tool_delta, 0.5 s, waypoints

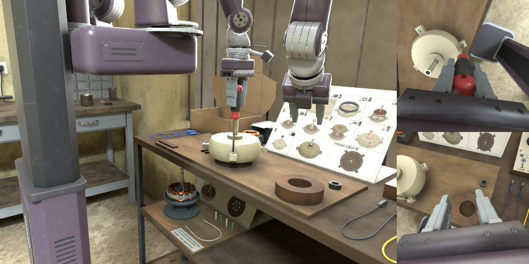R 268 132 703, 31 76 57, 89 -2 -46, 46. L 113 120 858, -1 100 0, -72 -1 -69, 32. Base. Camera 352, 0 24 97, 100 -1 0

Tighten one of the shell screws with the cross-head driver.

R500500500 L500500506501500513490 B500500500
